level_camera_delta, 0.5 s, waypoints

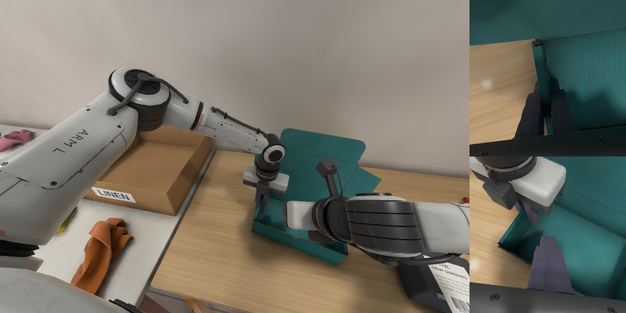R 148 389 250, -11 81 58, 99 12 2, 0. L 94 491 336, 0 100 0, 92 0 -38, 9. Base. Camera 512, 0 61 79, 100 0 0

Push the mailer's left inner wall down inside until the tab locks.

R430524530513492500500 L500502499499500500499 B500500500
